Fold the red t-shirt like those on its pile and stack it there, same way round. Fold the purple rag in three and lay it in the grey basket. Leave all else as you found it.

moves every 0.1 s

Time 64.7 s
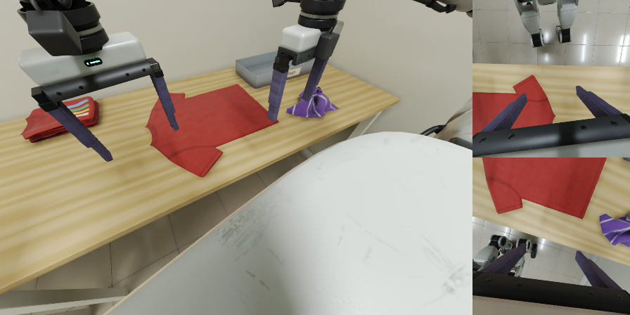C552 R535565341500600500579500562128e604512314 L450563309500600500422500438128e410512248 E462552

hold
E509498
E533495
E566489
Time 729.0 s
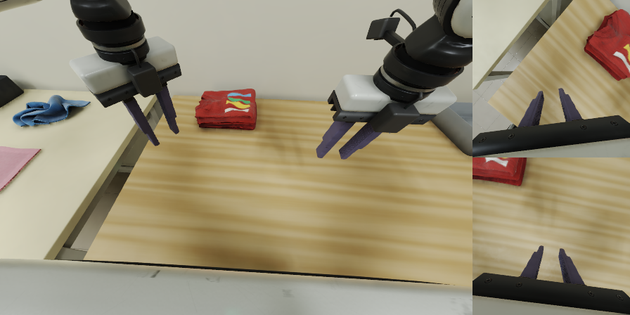C553 R553572306501599514600500493040e620513265 L458567315494600507570500572040e392514288 E503553

hold
hold
hold
hold
B499500499
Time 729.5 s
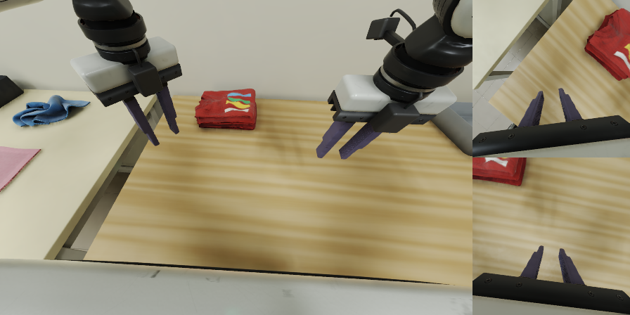C553 R553572306501599514600500493040e620513265 L458567315493600506570500572040e393514288 E503553

B492500495
B480500486
B466501476
R501499498 L501499498 B454501467
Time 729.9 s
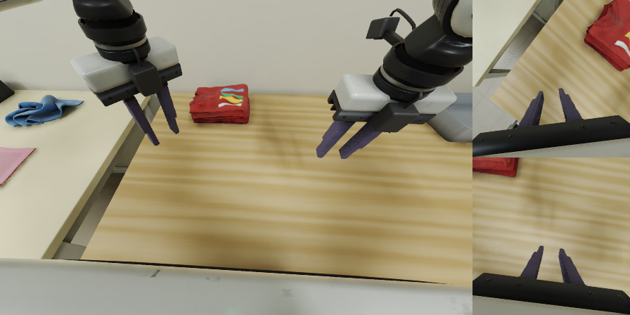C553 R553572306501599514600500493040e619513269 L458567315493600506570500572040e392514289 E503553

B445502461
B441502458
R500500499 B441502457
L500500500 B444502460
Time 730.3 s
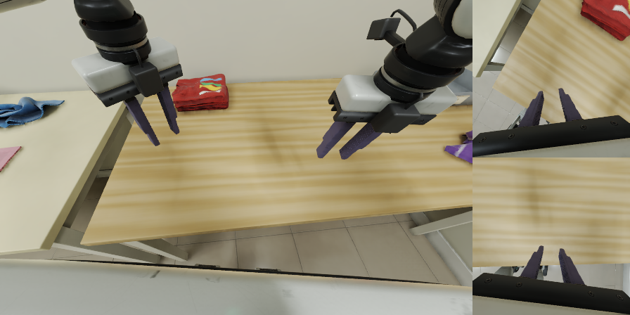C553 R553572306501599514600500493040e619513270 L459567315493600506570500572040e392514290 E503553

R500500500 B450502465
L500500500500500499500 B461502472
L499500501 B474501480
B488500490
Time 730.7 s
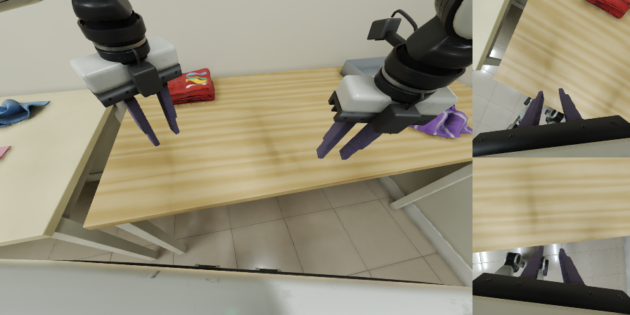C553 R553572306501599514600500493040e620513266 L459567315494600507570500572040e392514289 E503553

R499501502 B498500495
L500501501 B502500492
B503500484
B504500476
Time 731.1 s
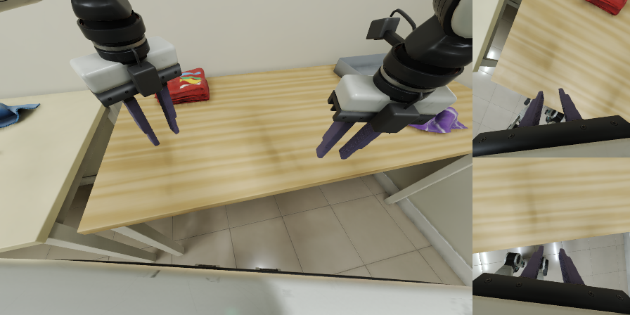C553 R553572306501599514600500493040e619513266 L459567315494600506570500572040e392514287 E503553

R501500500 B505500468
B506500461
R501500500 B507499454
L501500500 B508499448
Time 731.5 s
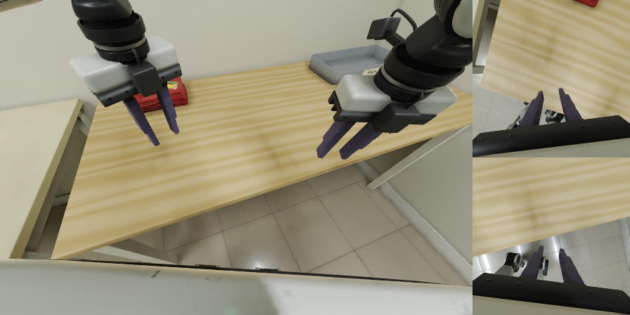C553 R553572306501599514600500493040e619513267 L459567315494600506570500572040e391514286 E503553

B508499442
B509500437
R500500499 B511500432
B512499428
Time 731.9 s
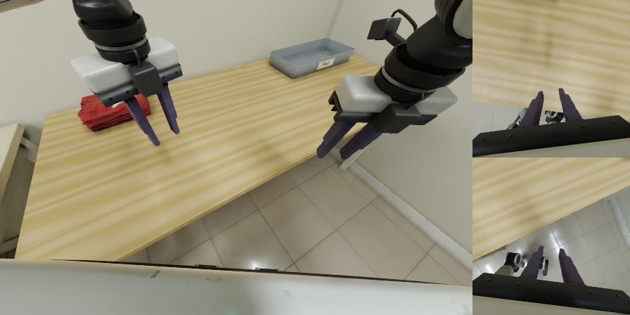C553 R553572306501599514600500493040e619513267 L459567315494600506570500572040e391514285 E503553

R501500500 L501500501 B512499424
B512499422
B512499420
B512499419
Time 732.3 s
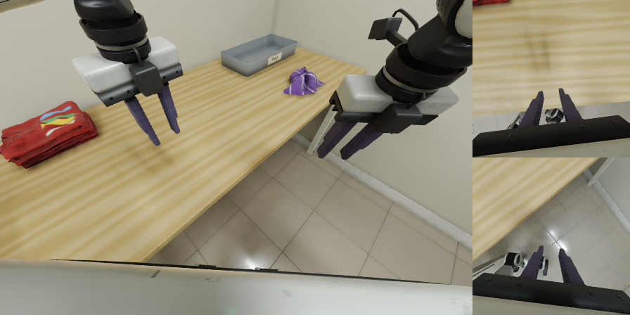C553 R553572305501599514600500493040e619513267 L459567315494600506570500572040e391514284 E503553

B513499418
B513499418
B513499419
B512499422
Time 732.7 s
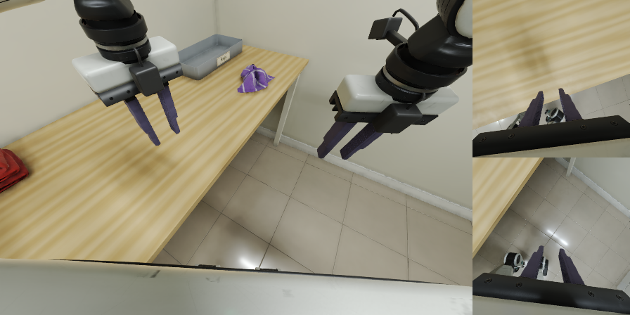C553 R553572305501599514600500493040e619513267 L459567315494600506570500572040e391514284 E503553

B512499424
B511499427
B511500431
B510500436
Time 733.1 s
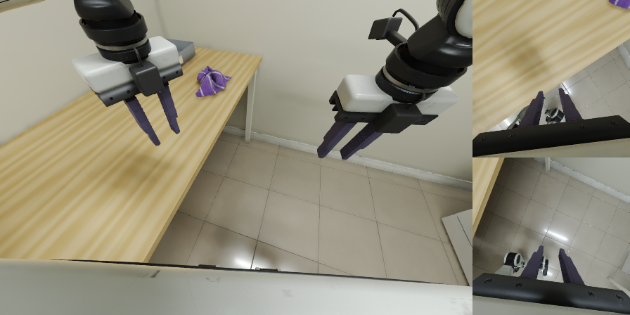C553 R553572305501599514600500493040e619513267 L459567315494600506570500572040e391514285 E503553

L499500500 B509499441
B508499446
R500500500 B507500452
B506500459
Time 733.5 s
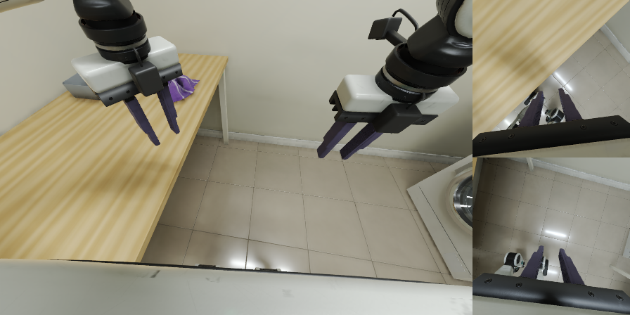C553 R553572305501599514600500493040e620513264 L459567315494600506570500572040e393514288 E503553

R499500500 B506500467
B505500474
L499500500 B503500481
R499500500 B501500489
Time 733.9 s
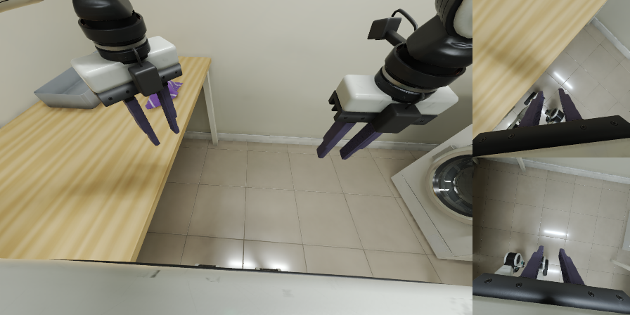C553 R553572306501599514600500493040e620513265 L459567315494600506570500572040e392514288 E503553

L499500499 B501500496
B505500500
B511500501
B518500500
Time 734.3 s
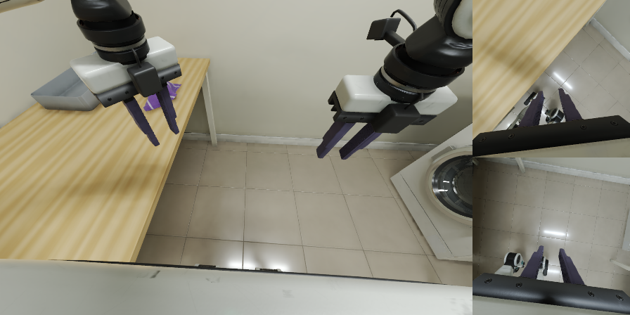C553 R553572306501599514600500493040e620513264 L458567315494600506570500572040e392514287 E503553

B525500499
R500500501 B531500499
B537500499
B543500498
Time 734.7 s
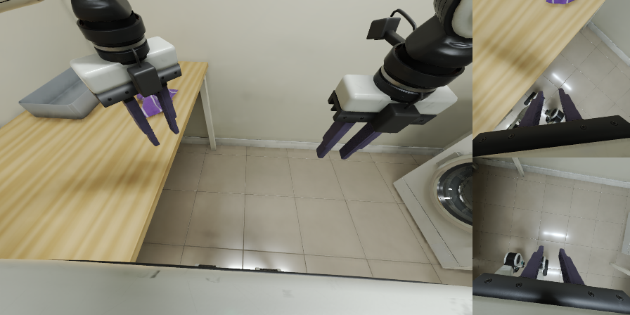C553 R553572306501599514600500493040e620513263 L458567315494600506570500572040e392514286 E503553

B549500498
B554500499
B558500499
B561500498
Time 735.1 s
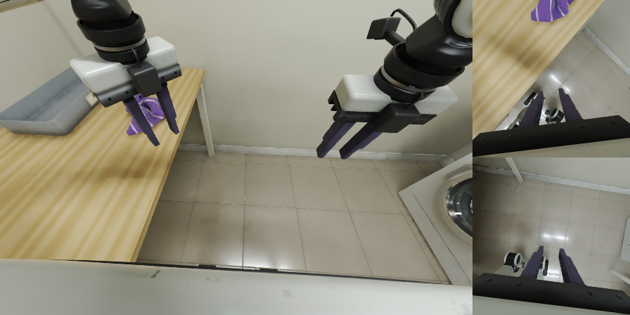C553 R553572306501599514600500493040e620513262 L458567315494600506570500572040e392514285 E503553

B564500498
B567499498
B569499498
B570500498
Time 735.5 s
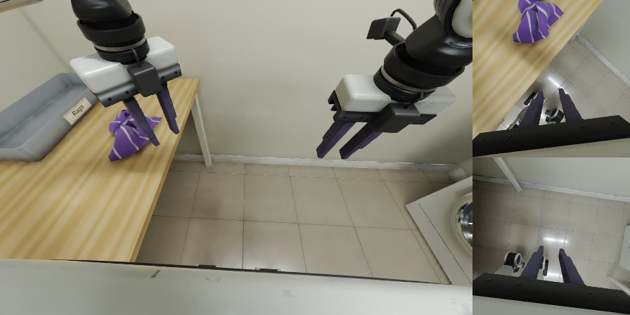C553 R553572306501599514600500493040e620513261 L458567315494600506570500572040e392514284 E503553

B571500498
B571500498
B571500498
B569500498
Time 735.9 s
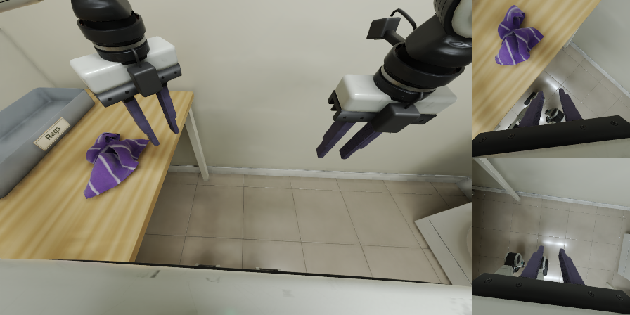C553 R553572306501599514600500493040e620513261 L458567315494600506570500572040e392514284 E503553

B567500498
B565500498
B562500498
B558500499
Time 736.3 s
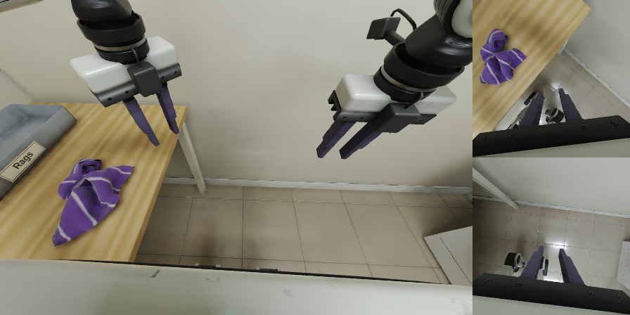C553 R553572306501599514600500493040e620513261 L458567315494600506570500572040e392514285 E503553

B553500499
B548500499
B543500498
B537500499
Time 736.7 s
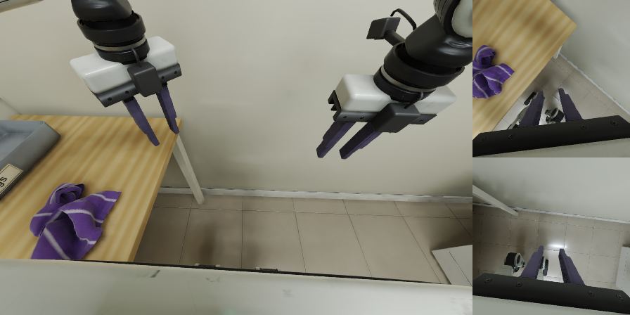C553 R553572306501599514600500493040e620513263 L458567315494600506570500572040e392514286 E503553

B531500499
B525500499
B518500499
B511500500
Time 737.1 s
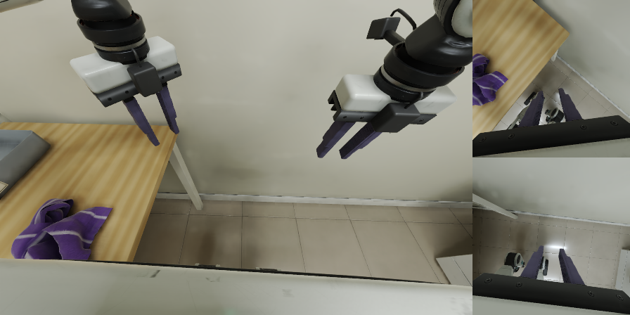C553 R553572306501599514600500493040e620513264 L458567315494600506570500572040e392514287 E503553

B505500501
B501500503
B500500509
B502500516
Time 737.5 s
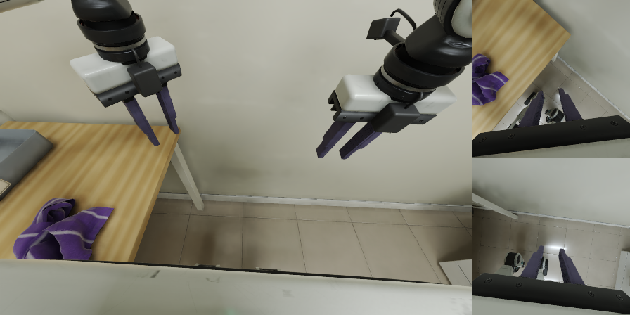C553 R553572306501599514600500493040e620513264 L458567315494600506570500572040e393514289 E503553

B503500524
R499500501 B503500531
R499500500 B503500537
L499500499 B504500543
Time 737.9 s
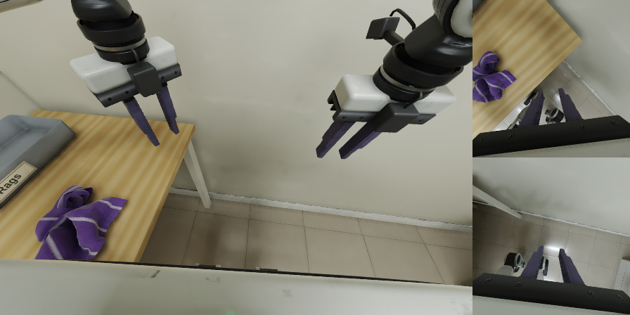C553 R553572306501599514600500493040e621513263 L458567315494600506570500572040e394514290 E503553

L499500500 B505500550
B505500556
B506500560
R499500500 L500500499500499500500 B506501565
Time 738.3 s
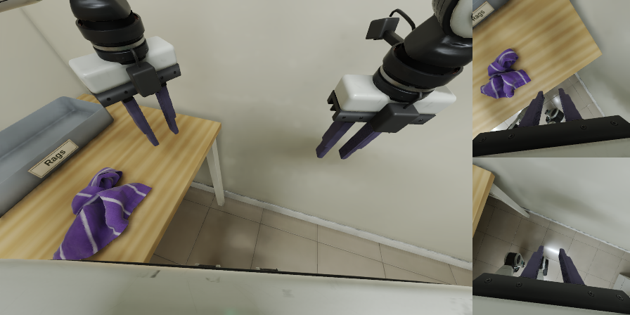C553 R553572306501599514600500493040e621513262 L458567315494600506570500572040e394514290 E503553

L500500500 B506501569
L499500500 B506500573
B507500576
B507500579
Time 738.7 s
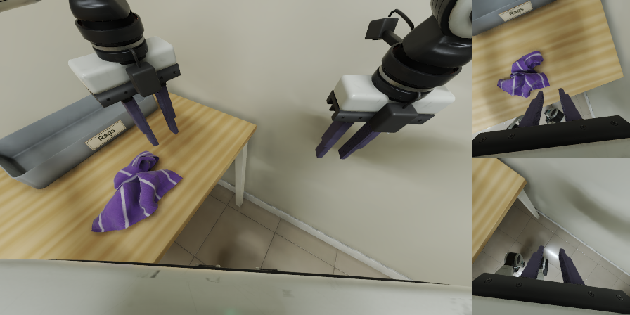C553 R552572306501599514600500493040e619513265 L458567315494600506569500572040e392514288 E503553

B507501580
B508501581
B508501582
R500500501 B507500583
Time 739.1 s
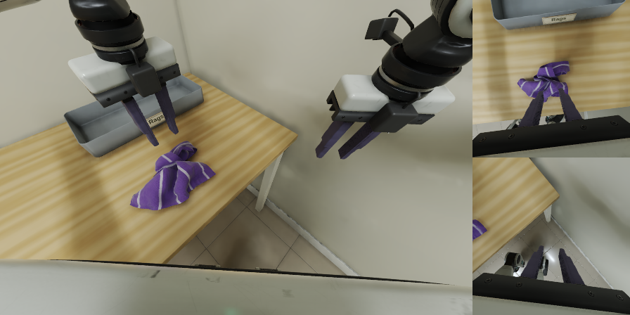C553 R552572306501599514600500493040e620513265 L458567315494600506569500572040e392514288 E503553

B507500582
B507501581
B507501579
B507500576
